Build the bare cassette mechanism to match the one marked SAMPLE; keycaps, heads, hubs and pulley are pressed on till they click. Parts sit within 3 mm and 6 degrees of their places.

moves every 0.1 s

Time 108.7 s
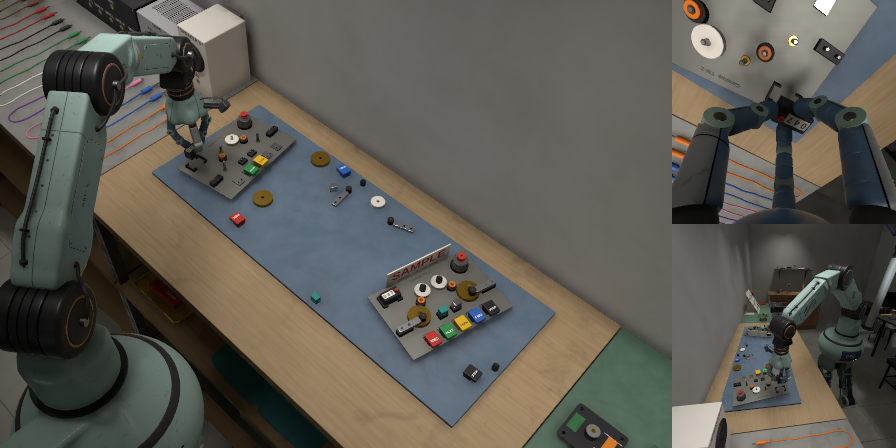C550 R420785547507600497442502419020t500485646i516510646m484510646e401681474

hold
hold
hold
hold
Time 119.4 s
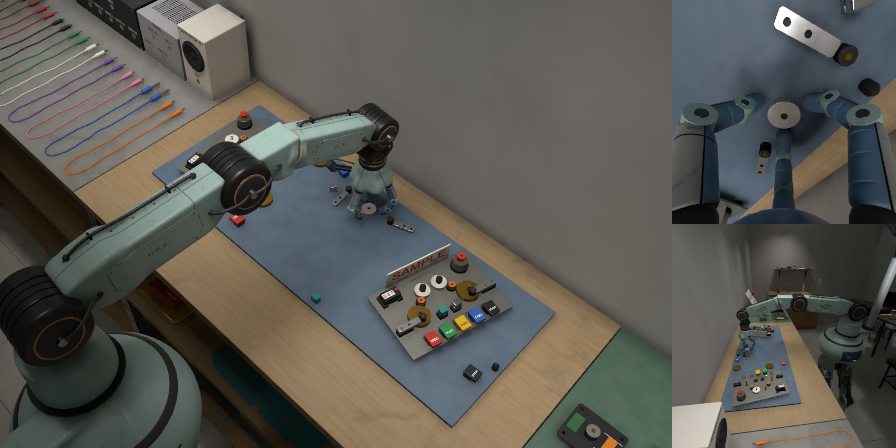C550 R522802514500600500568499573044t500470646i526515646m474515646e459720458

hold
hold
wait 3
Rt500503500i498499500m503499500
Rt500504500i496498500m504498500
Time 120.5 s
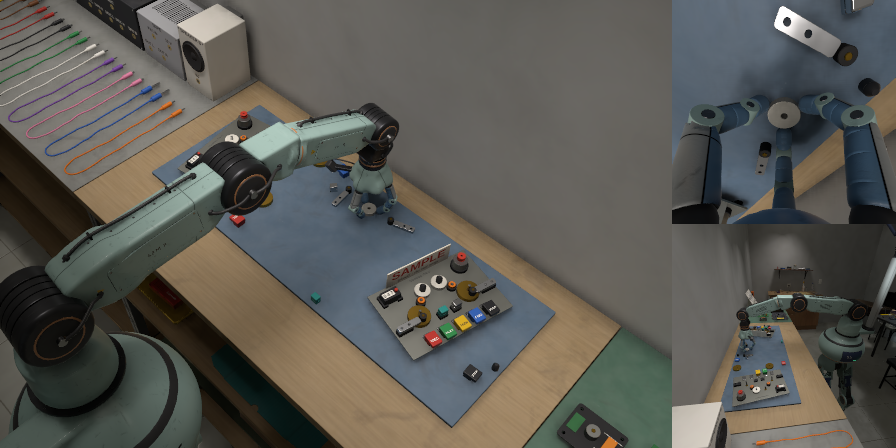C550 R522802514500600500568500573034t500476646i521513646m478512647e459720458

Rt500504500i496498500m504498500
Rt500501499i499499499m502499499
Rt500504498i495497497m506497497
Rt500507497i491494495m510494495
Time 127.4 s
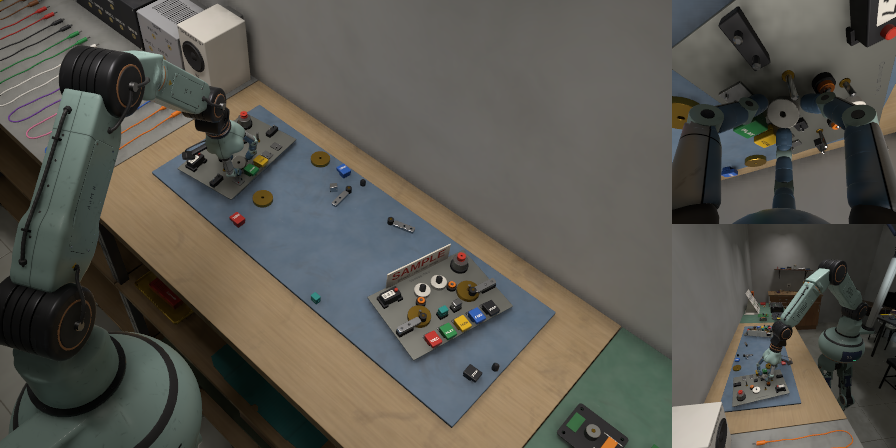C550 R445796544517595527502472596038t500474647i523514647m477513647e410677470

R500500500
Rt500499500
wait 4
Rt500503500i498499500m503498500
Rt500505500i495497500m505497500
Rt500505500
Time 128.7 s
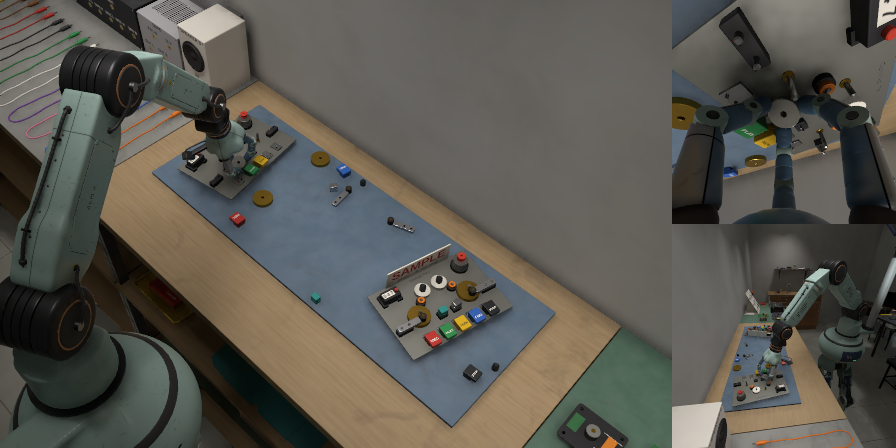C550 R445796544517595527502472596029t500478647i520512647m480511647e410677470

R500496500i490494495
R500491500
R500486500m510496496
R500482500
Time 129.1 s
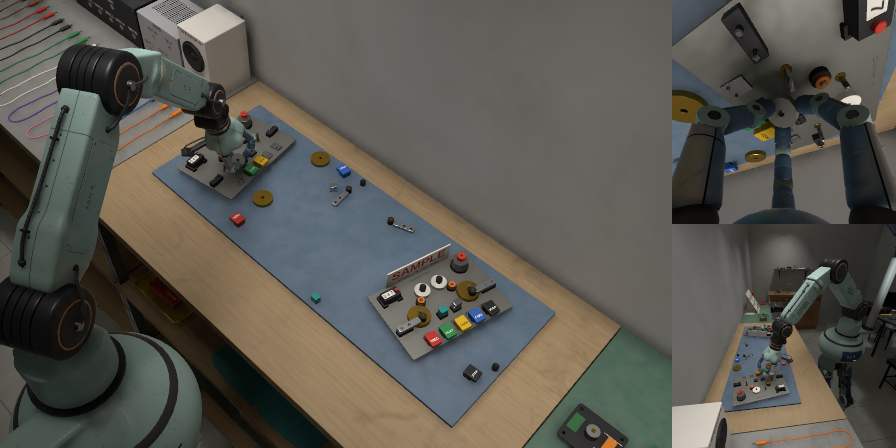C550 R445793544517595527502472596024t500482645i520509646m481509646e410675468

R500482500i490497497
R500485500
R500491500
hold
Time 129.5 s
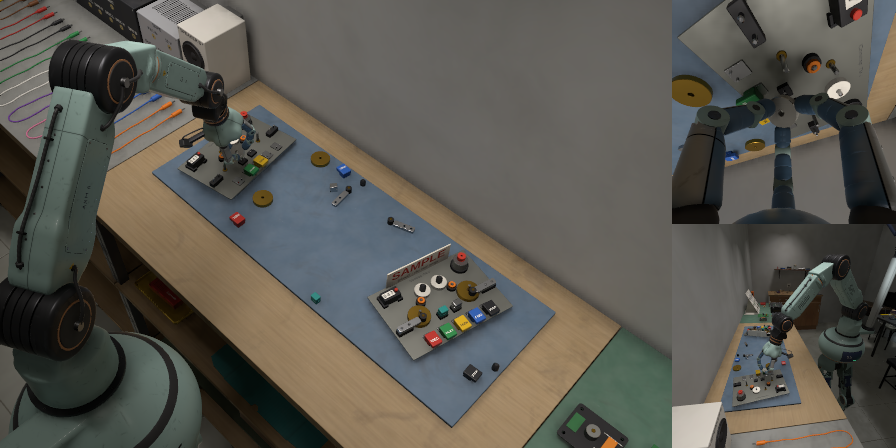C550 R445787544517595527502472596024t500482645i519509646m481509646e409672466

hold
R499497502502510504500
R497495504504522509500
R494496507506532513500
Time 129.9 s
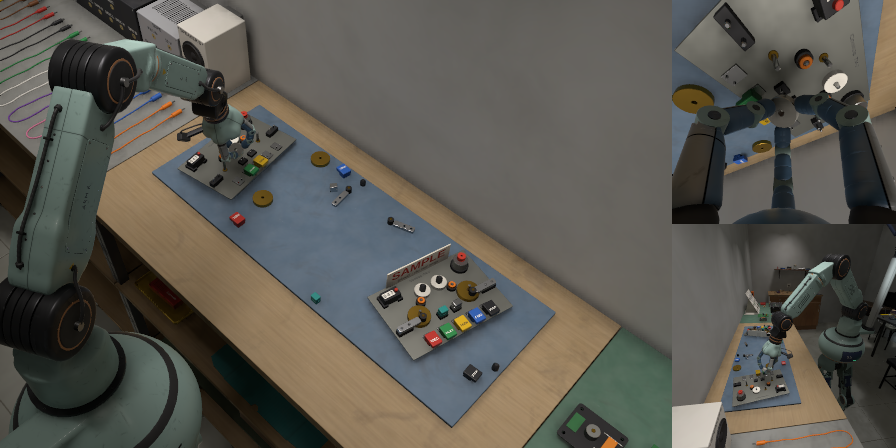C550 R444785545516595527519470593024t500482645i519509646m481509646e409671465

R493498508506539516500
R492499508506542518500
R493500507506542518500
R494500507504543518500
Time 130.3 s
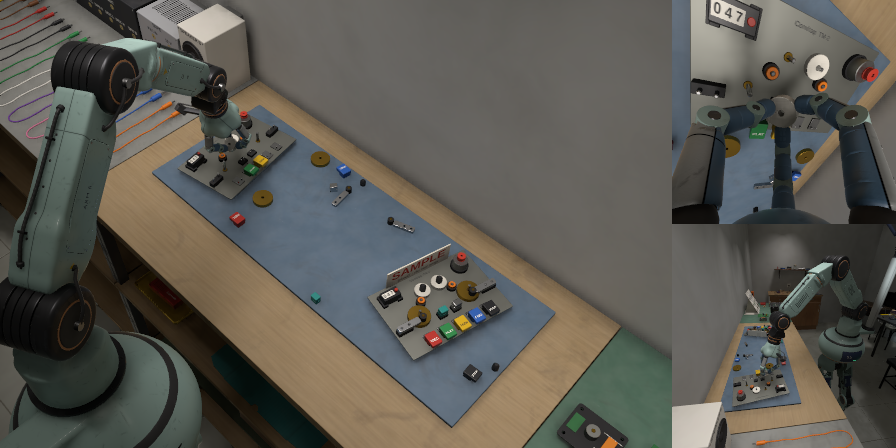C550 R441785548509595528576475560024t500482645i519509646m481509646e409673466

R494500507503543518500
R494501507503543518500
R494500507502543518500
R494500506501544519500
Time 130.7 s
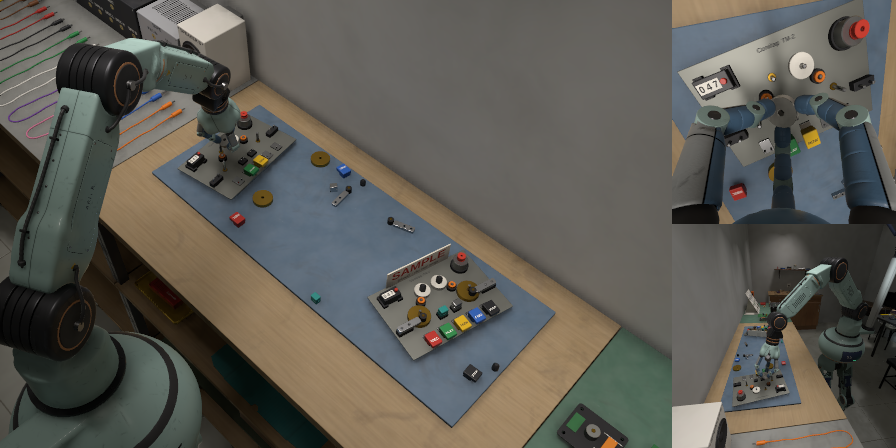C550 R438785552502596528600498500024t500482645i519509646m481509646e410675468

R494501507501543518500
R494503507500543518500i490497496m509497497
R494505507499543519500
R494507506498543519500
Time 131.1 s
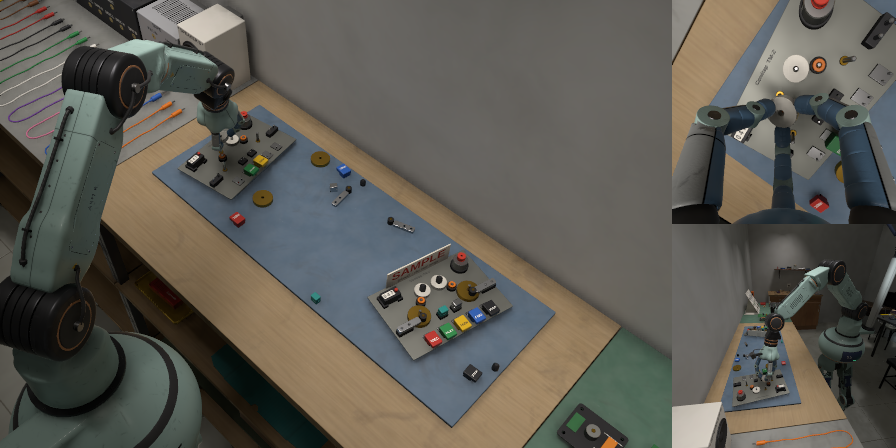C550 R435786555494595530576523440024t500482645i519509646m481509646e412678470

R495510505497541518500
R497513503498528512500
R499513501499515506500
R500509500
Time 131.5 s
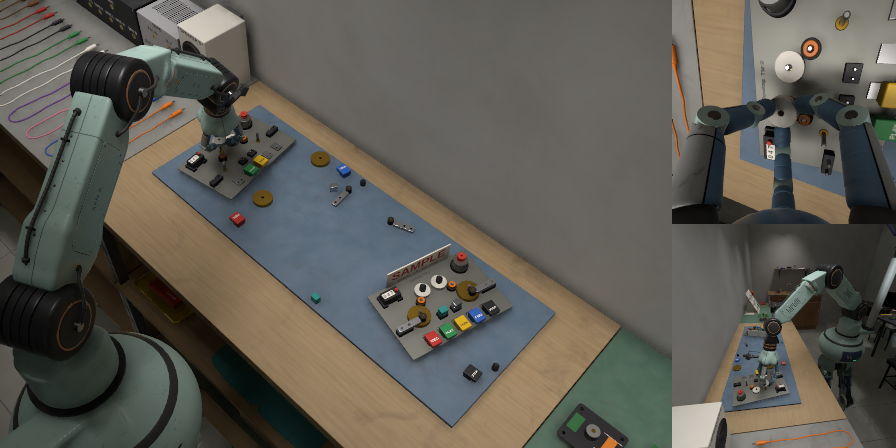C550 R433790556490595530540532414024t500482645i519509646m481509646e413682472

R500503500500501501500
R500500500
hold
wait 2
R500501500
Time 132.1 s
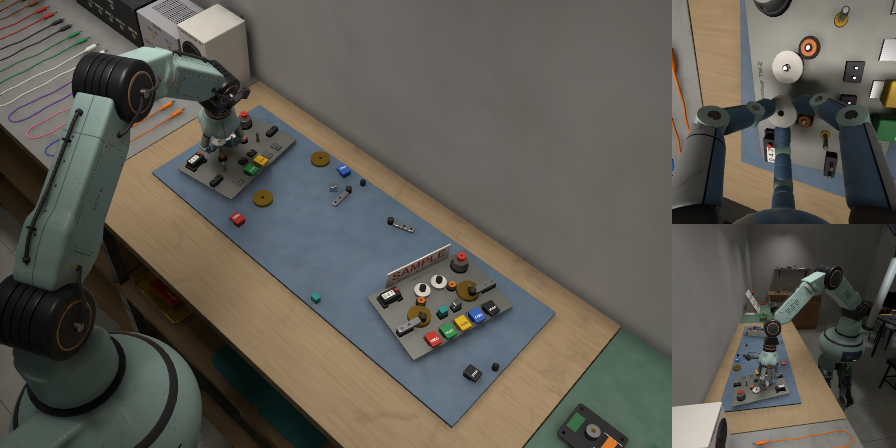C550 R433792556489595530537532413024t500482645i519509646m481509646e413682472

R500502500
R500503500
R500504501
R500505500
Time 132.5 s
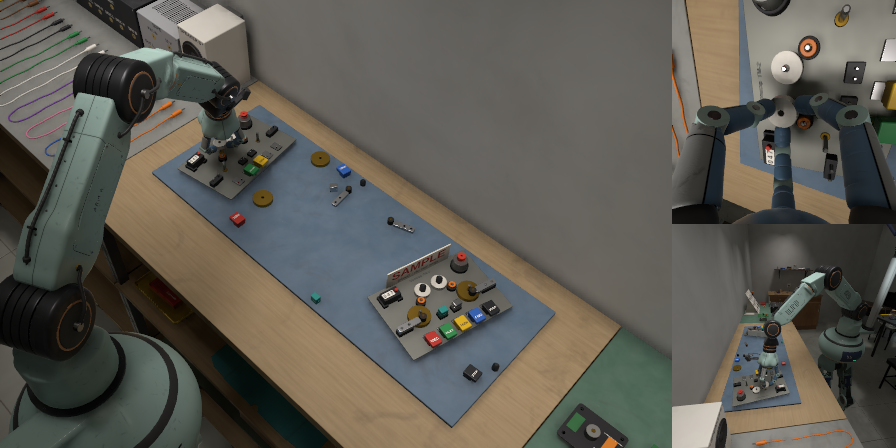C550 R433793556489595530537532413024t500482645i519509646m481509646e413683473

R500506500
R500506500
R500505500
R500505500
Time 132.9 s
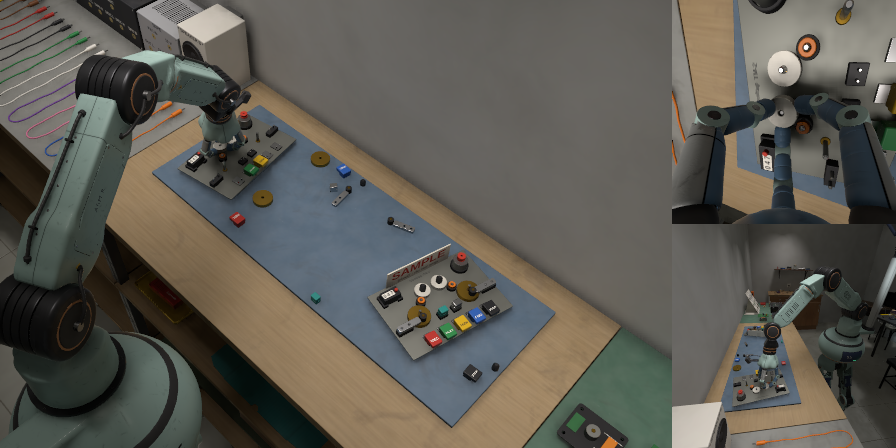C550 R433795556489595530537532413024t500482645i519509646m481509646e414684473

R500505500
R500505500
R500504500
R500503500
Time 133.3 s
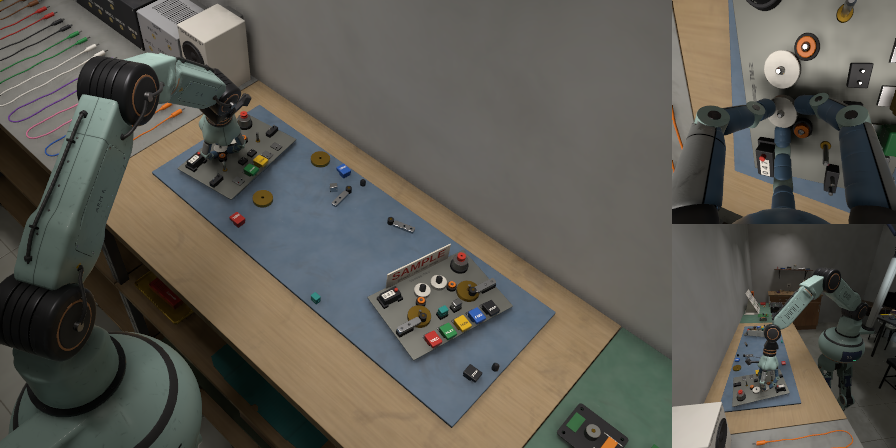C550 R433797556489595530537532413024t500482645i519509646m481509646e414686474

hold
hold
Rt500502499i495499498m504498498
Rt500501500i499500500m500500501
Rt500498500i502501500m498501500
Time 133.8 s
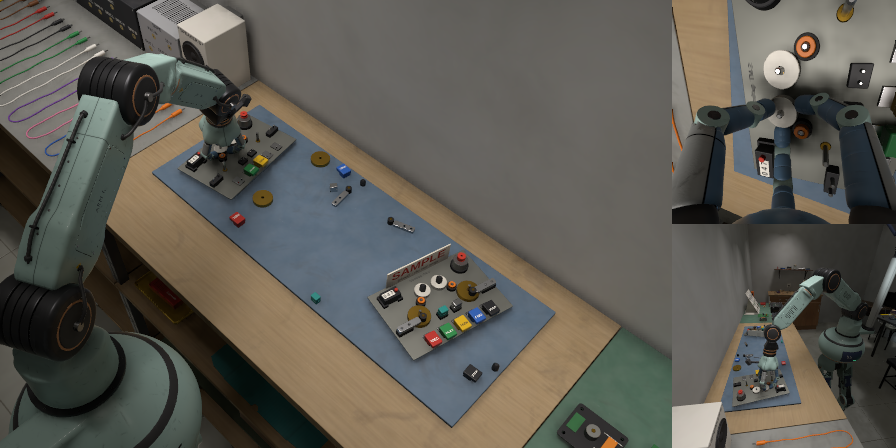C550 R433798556489595530537532413025t500481645i520509646m481509646e414686474

R500500500t500495500i504502500m496503500
hold
Rt500497500
hold
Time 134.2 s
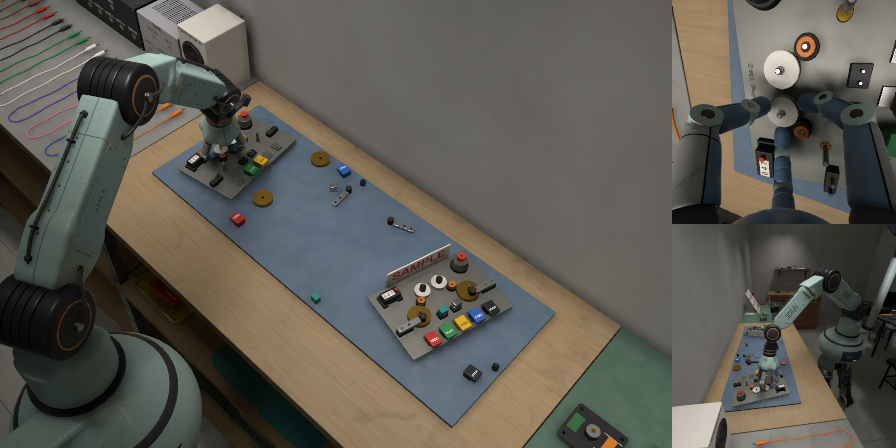C550 R433798556489595530537532413033t500477645i523511646m478511646e414686474

Ri501501500
R500496500
R500489500m498502501
R504479499500494498500t500499500i500501500
R511470496501483494500t500498501m500501500
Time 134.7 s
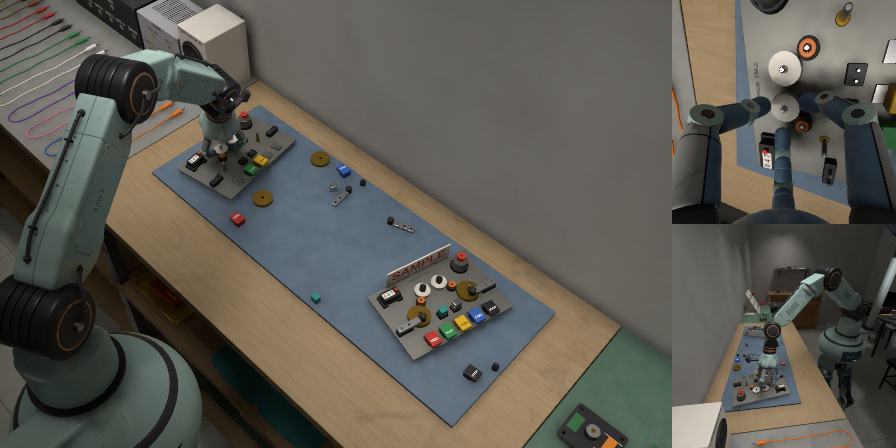C550 R434793556489595530540532414035t500477645i524512646m476512647e414683472

R519472493501471490500t500497501i500501500m500501500
R527484490501460487500t500497501
R531496489501455486500t500498501i500501500m500501500
R530500489501454486500
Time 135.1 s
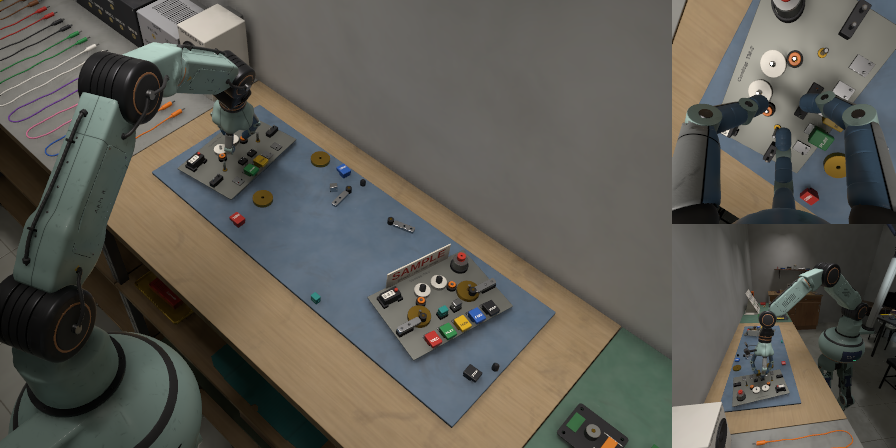C550 R444785552491596526584522450037t500474646i523513646m477513646e418680469

R528500489501453486500
R526500490500452487500
R525500491500452488500
R525501491500452488500
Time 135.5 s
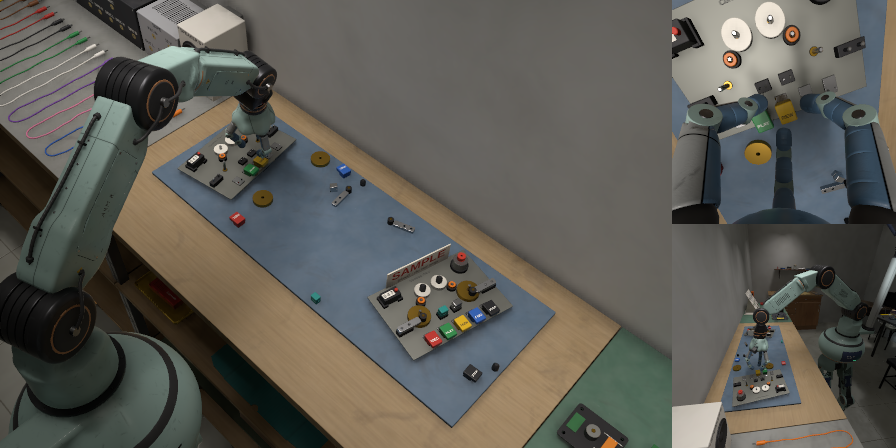C550 R456785547492597521598504518038t500473647i523513646m477513646e424683468

R523501492500452489500
R523499492500452489500
R523500492500452490500
R523500492499452491500
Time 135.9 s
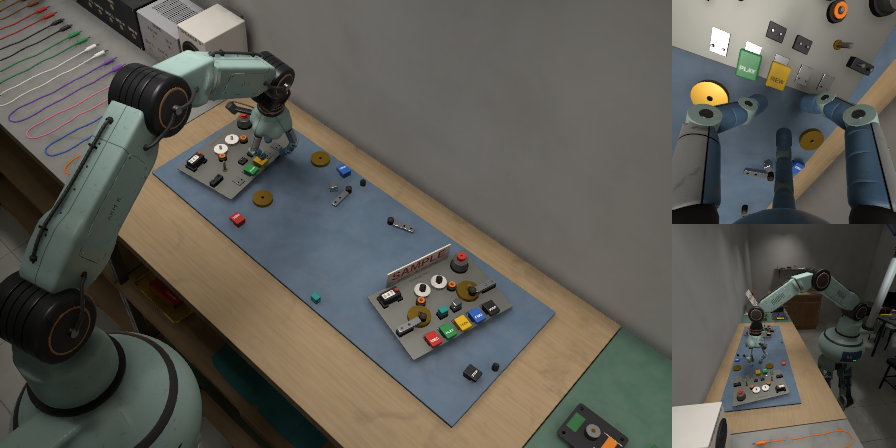C550 R466785544494599516561491578038t500473647i523513646m477513646e428686468

R523500492499451491500
R523500491499450492500
R523500491499451492500
R523500492499452493500
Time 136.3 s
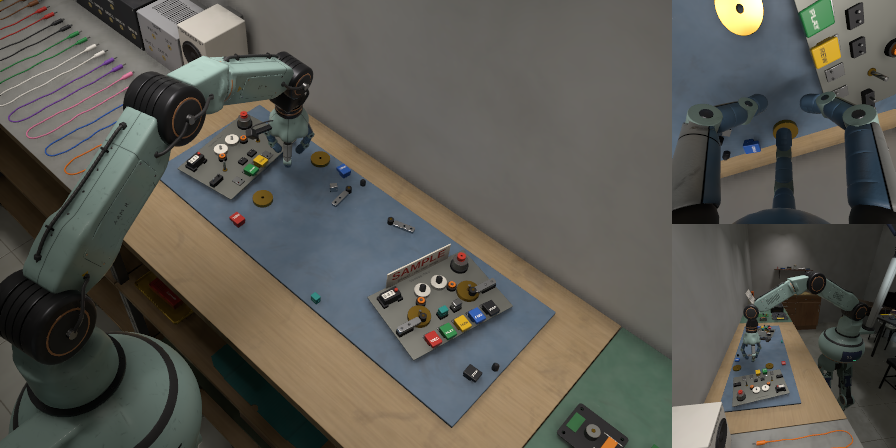C550 R477785540496599511492489599038t500473647i523513646m477513646e433690467

R524500491498451494500
R525500491498451494500
R526501490498450494500
R527500490498452495500
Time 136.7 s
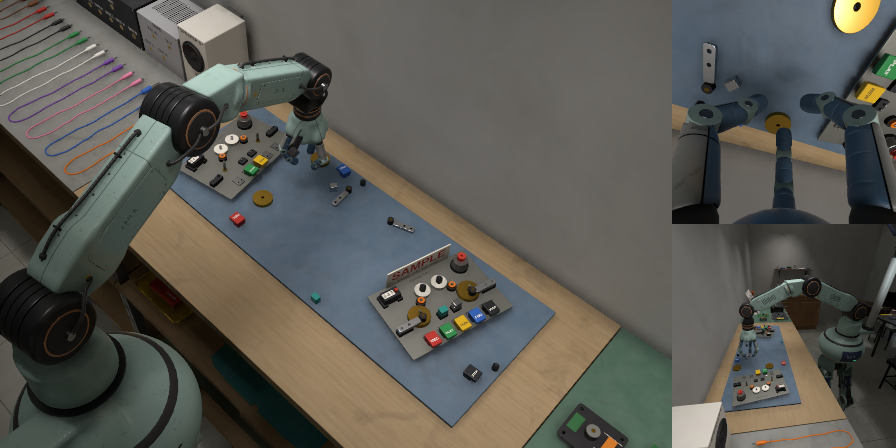C550 R488785536498600506426494567038t500473647i523513646m477513646e439695467

R529503489497451496500
R531509489497452497500
R527514491497458498500
R516517494498469498500
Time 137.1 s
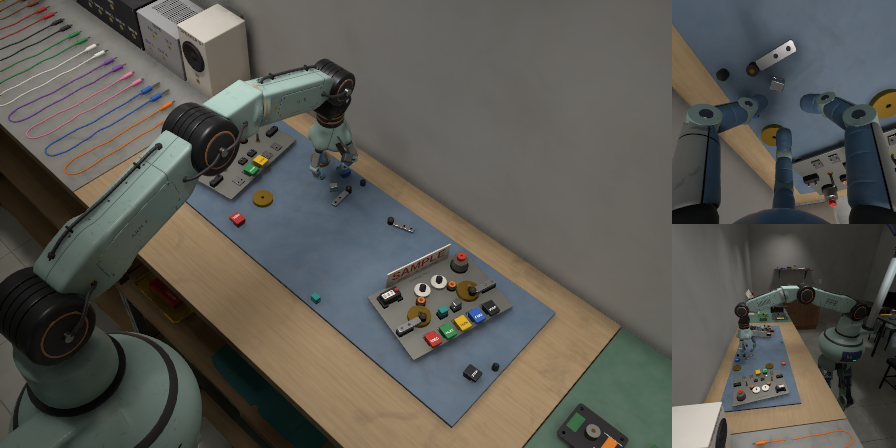C550 R500788531499600501400499504038t500473647i523513646m477513646e446706466

R507514497499482499500
R502507499500492499500
hold
hold
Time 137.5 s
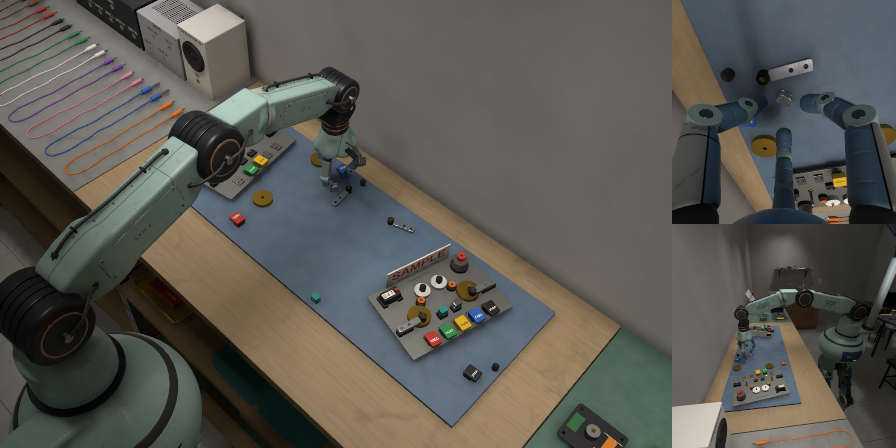C550 R502792530500600500401500487038t500473647i523513646m477513646e447709466

R500500501500501500500
hold
hold
Rt500505500i496498500m504498500
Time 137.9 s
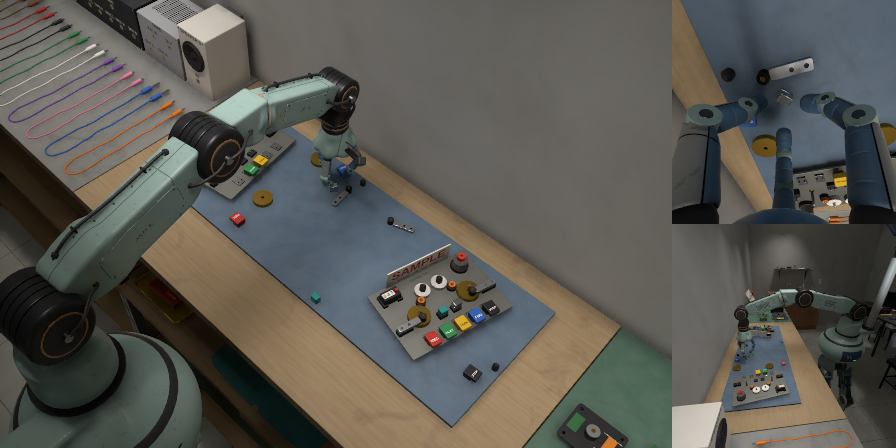C550 R502792530500600500401500488038t500473647i523513646m477513646e447710466

hold
Rt500505500m504498500
Rt500501500i499499500
Rt500504498i495497498m506497498
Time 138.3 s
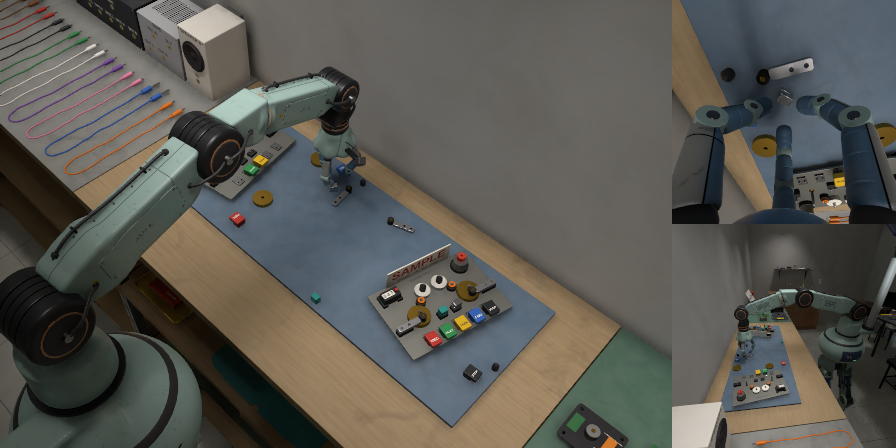C550 R502792530500600500401500488029t500478647i520511646m481511646e447710466

Rt500502499i499499499m502499499
R500503500t500504499i495497498m505497498
R500510500500501500500t500506498i493496497m507496497
R501515500
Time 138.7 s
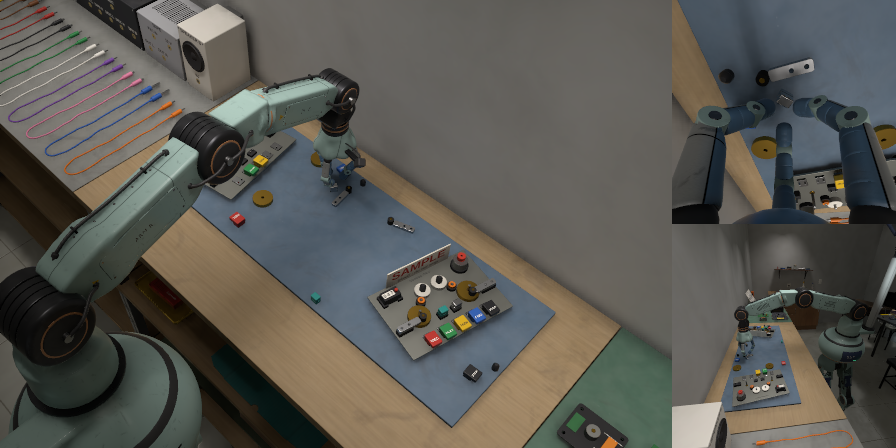C550 R502794530500600500401500489018t500483645i515509644m486508644e447711466

R501517500t500497501i503502502m496502502
R500515500
R500511500
R500506500t500498501
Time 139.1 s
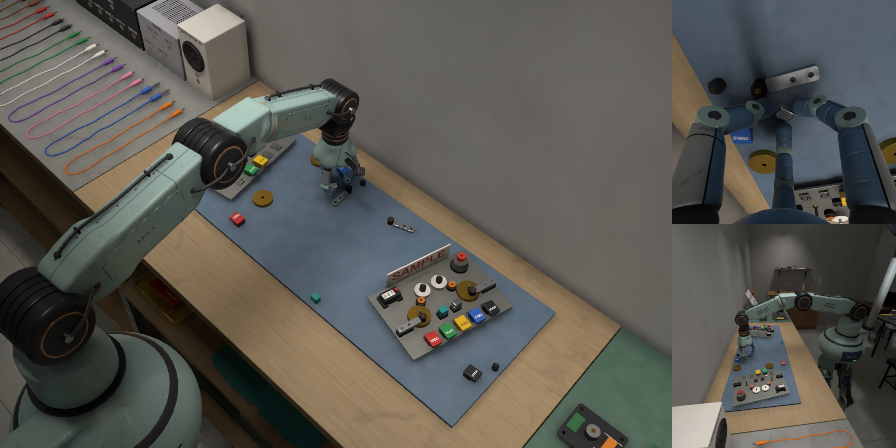C550 R502800530500600500401500489022t500481646i517509646m484509646e448714467

R500502500500501500500t500499501
hold
hold
Rt500505500i497498500m504498500
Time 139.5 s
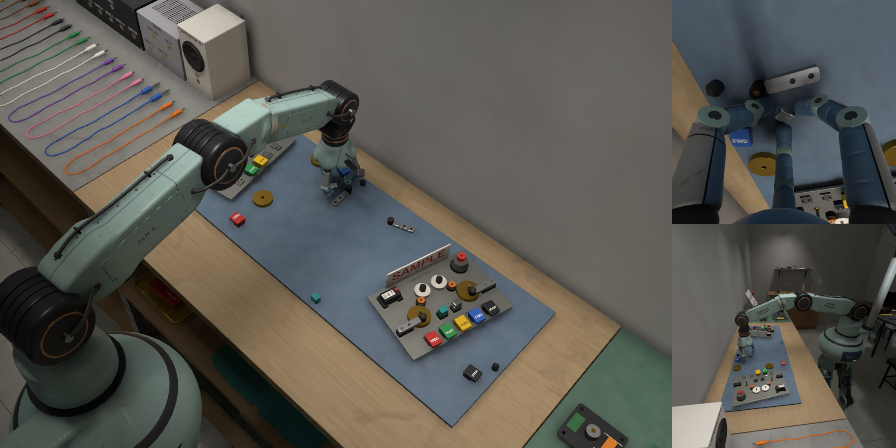C550 R502801530500600500401500490025t500479647i518510646m482510646e448715467

hold
Rt500505500i496498500m504498500
Rt500505500i496498500m504498500
Rt500505500i496498500m504498500
Rt500503500i498499500m502499500
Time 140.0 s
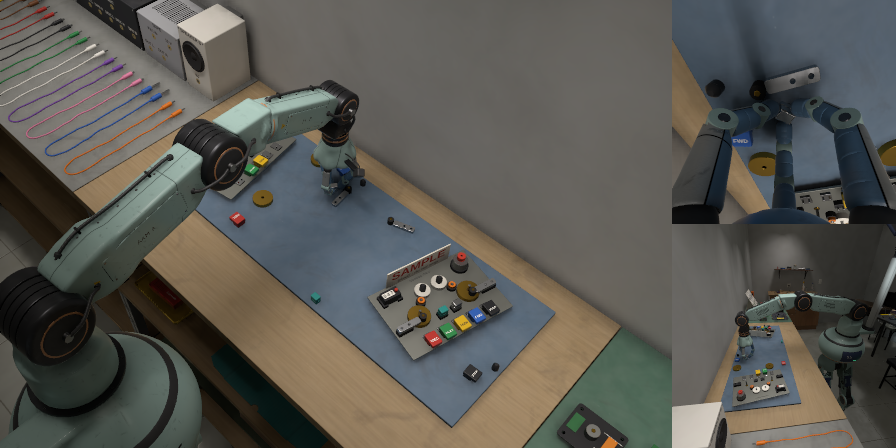C550 R502801530500600500401500490015t500486647i514508647m486508647e448715467

Rt500504498i495497497m505497497
Rt500507496i490494494m510494494
R500499500t500510494i486492492m514492491
R500493500i487493493
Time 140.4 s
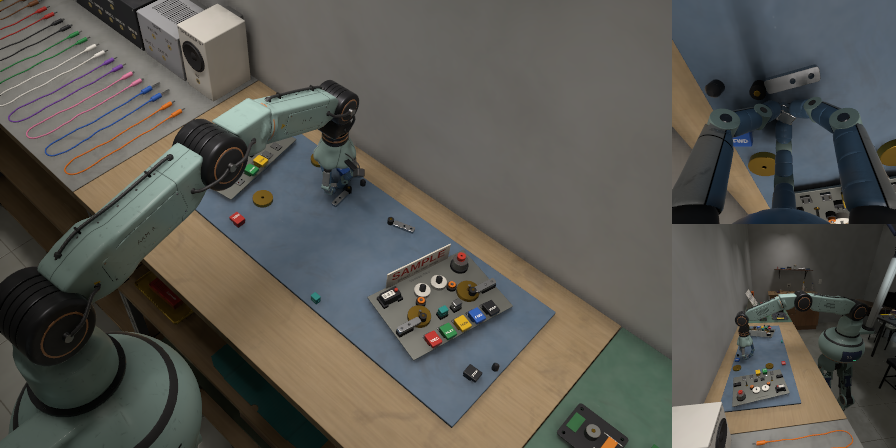C550 R502801530500600500401500490011t500488646i513507646m488507646e448715467

R499485500500502500500m513493493
R493474503501511500500i487494493
R485466508501523500500t500508496m512494493
R474472513501535500500
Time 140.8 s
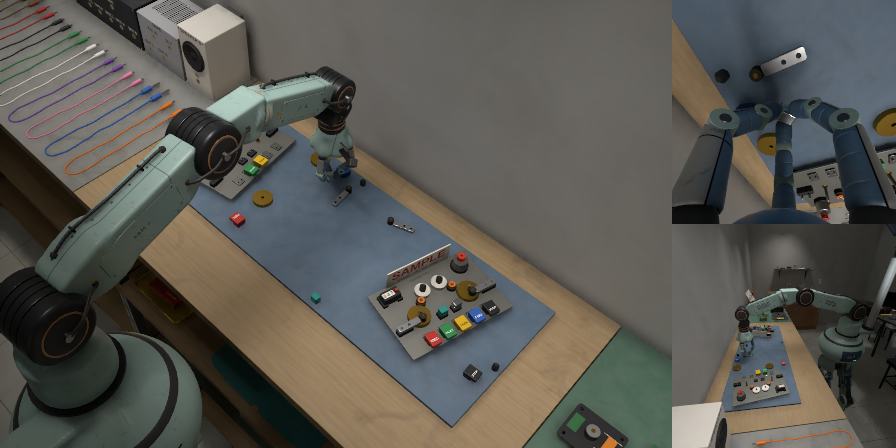C550 R499790532501600501400501507011t500488646i513507646m488507646e445706467

R466485517501543501500
R463494518501546501500
R465498518501547501500
R466499517502547501500
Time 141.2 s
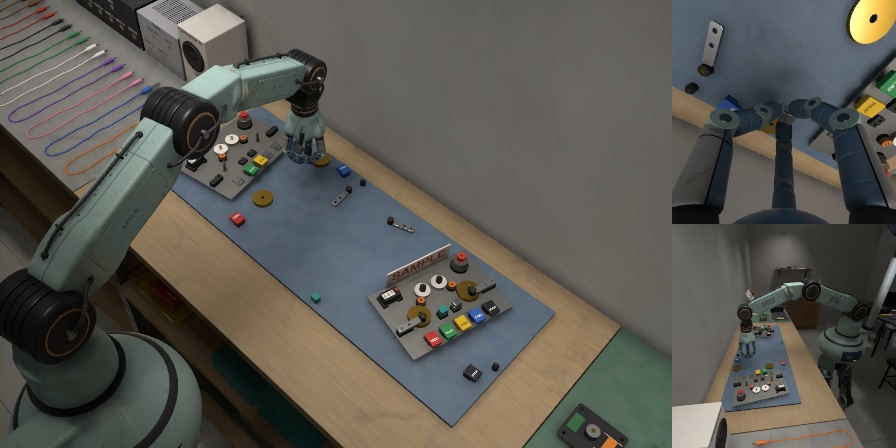C550 R484786540501600502426500568011t500488646i513507646m488507646e436698470

R468499516502546501500
R468500515502546502500
R467500516502546502500
R465500518502547502500
